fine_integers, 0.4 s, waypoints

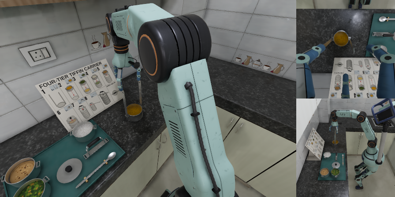R 487 -178 287, 0 0 -100, 49 87 0, 114, tips 0 -65 147, 56 33 147, -56 33 147. Base. Camera 31 148 656, 51 -55 -67, -73 -68 0
48672,-17780,28716,7864,30364,-24,11406,0,-6513,14673,5613,3261,14680,-5631,3257,14701,0,0,0

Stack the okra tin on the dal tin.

47885,-6448,28390,7894,30438,-117,11405,0,-6507,14676,5606,3262,14676,-5631,3269,14695,-2,11,0
